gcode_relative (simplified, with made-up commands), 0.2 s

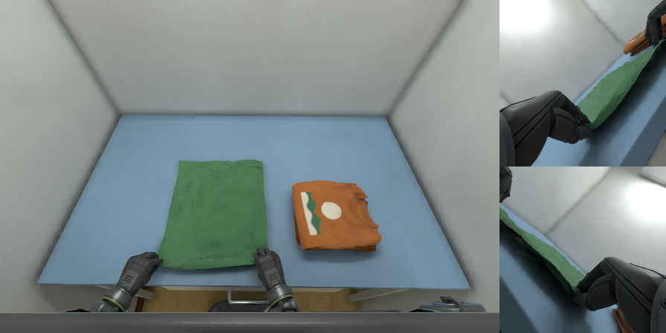R 284 -21 823, 61 22 -76, 72 25 65, 0, tips 12 32 105, 18 43 106, 4 42 106, -10 38 102, -23 40 92. L 268 259 830, 52 -19 -84, -79 29 -55, 0, tips 11 -32 105, 18 -41 105, 2 -38 105, -11 -38 103, -23 -40 92. Base. Head 0 54. Camera 124 1 1499, 58 0 -81, 0 -100 0

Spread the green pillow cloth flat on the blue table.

T1 G91 G1 X-1.7 Y0.2 Z0.3
T2 G91 G1 X-2.3 Y-0.4 Z-2.4 A-0.1 B-1.1 C0.0 S0.6
